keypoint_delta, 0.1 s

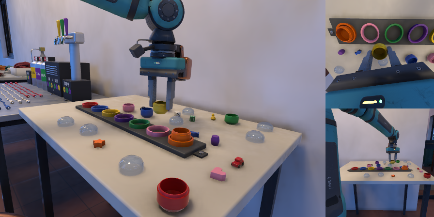R -1 112 524, 0 100 0, -86 0 52, 42. Camera 191, 1 23 97, 100 -4 0

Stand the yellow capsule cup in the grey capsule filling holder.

R443500538495501503503500498
